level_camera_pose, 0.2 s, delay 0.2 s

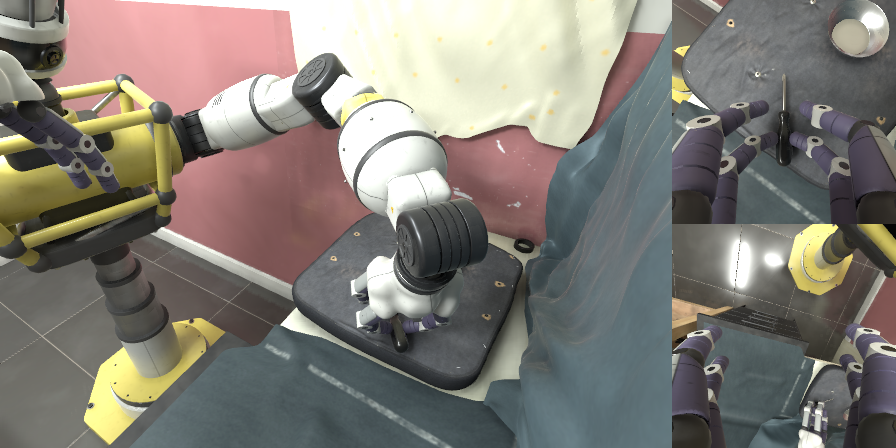R -445 300 445, 0 100 0, 24 0 97, 202, tips 29 -117 235, 29 116 235, -29 116 235, -29 -116 235. L 120 573 500, -2 90 44, 100 0 4, 50, tips 29 38 235, 29 -38 234, -29 -22 231, -29 22 231. Camera 672, 0 58 82, 100 0 0
R389575361500600500524500597202t500500500i500500500m500500500r500500500 L530643375498590544600500504050t500500500i500500500m500500500r500500500

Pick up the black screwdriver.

L522643375503590544600501490050m500511496r500488495
